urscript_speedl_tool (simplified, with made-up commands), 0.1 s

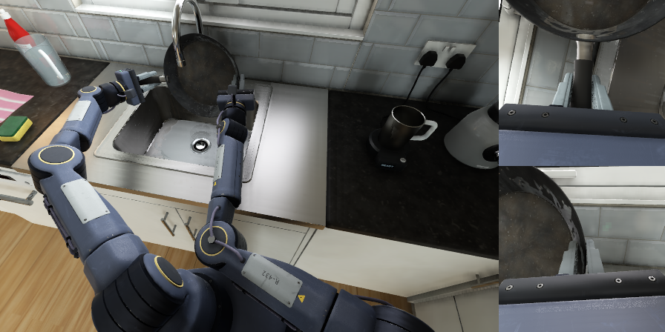R -33 476 692, 6 -10 99, 99 -10 -7, 12. L -346 528 769, 61 18 77, 9 95 -29, 26. Camera 630, 0 81 58, 100 0 0

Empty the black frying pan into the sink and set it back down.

right: speedl(in_tool([-0.011, 0.015, 0.008, 0.08, -0.13, -0.01]), a=5)
right: rq_move(255)
left: speedl(in_tool([0.012, 0.004, -0.006, -0.17, -0.03, -0.10]), a=5)
left: rq_move(254)
